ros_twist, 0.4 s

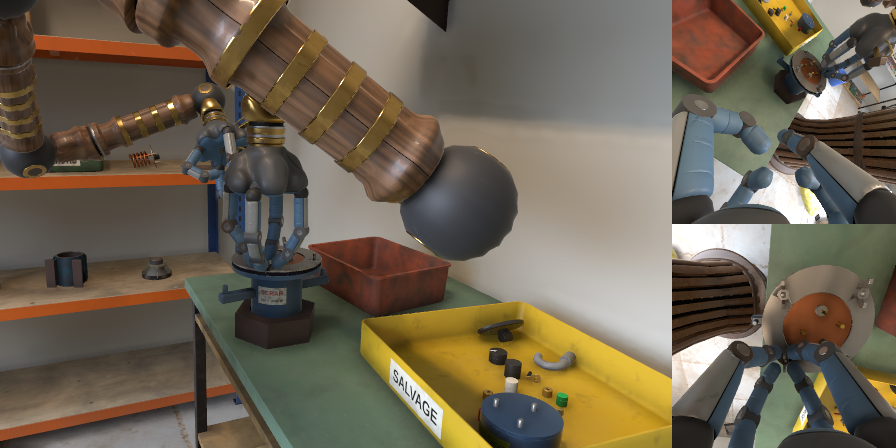R 403 -32 157, 0 0 -100, 70 -72 0, 19, tips 0 -19 179, 19 0 179, 0 20 179, -20 0 179. L 499 291 219, -11 -76 -65, -10 -64 76, 14, tips 0 0 178, 34 0 132, 0 -34 132, -34 0 132. Base. Camera 16 -762 401, 57 79 -22, 82 -58 4

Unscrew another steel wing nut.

right_twist: {linear: {x: 0.000, y: 0.000, z: 0.000}, angular: {x: 0.00, y: 0.00, z: 0.29}}
right_gripper: {position: 0.002}
right_thumb: {thumb_x: 0.000, thumb_y: 0.010, thumb_z: -0.003}
right_index: {index_x: -0.013, index_y: 0.000, index_z: -0.006}
right_middle: {middle_x: 0.000, middle_y: -0.013, middle_z: -0.006}
right_ring: {ring_x: 0.015, ring_y: 0.000, ring_z: -0.006}
left_twist: {linear: {x: 0.000, y: 0.000, z: 0.000}, angular: {x: 0.00, y: 0.00, z: 0.00}}
left_gripper: {position: 0.014}
left_thumb: {thumb_x: 0.000, thumb_y: 0.000, thumb_z: 0.000}
left_index: {index_x: 0.000, index_y: 0.000, index_z: 0.000}
left_middle: {middle_x: 0.000, middle_y: 0.000, middle_z: 0.000}
left_ring: {ring_x: 0.000, ring_y: 0.000, ring_z: 0.000}
cmd_vel: {linear: {x: 0.000, y: 0.000}, angular: {z: 0.000}}
